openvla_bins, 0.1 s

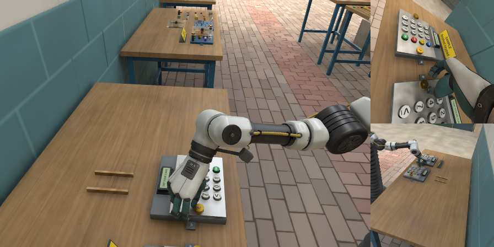R 12 217 670, -2 82 58, -60 45 -66, 28, tips 13 27 124, 24 70 125, 7 70 125, -10 40 66, -21 39 60. Base. Camera 608, 2 -82 -58

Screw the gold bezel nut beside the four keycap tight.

132 127 129 128 128 128 83 128 128 128 128 128 128 128 128 128 128 128 128 128 128 128 128 128 128
